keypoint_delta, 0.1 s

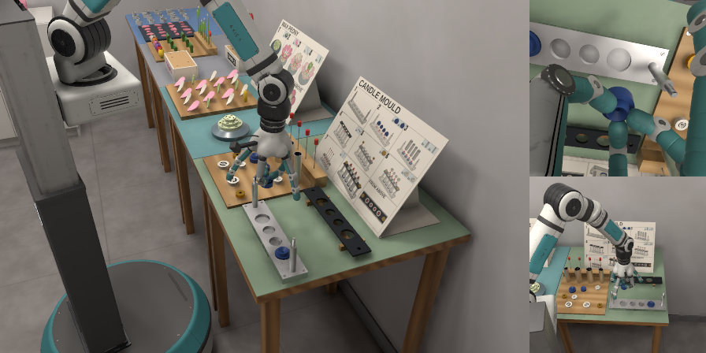R 3 667 962, -8 100 -3, 37 6 93, 15, tips 0 -15 132, 90 -29 145, 9 13 133, -9 13 132, -89 -29 145. Camera 799, 0 56 83, 100 0 0

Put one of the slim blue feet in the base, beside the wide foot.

R514525455502501511490499483t500505497i500500500m497496497r503496497l500500500
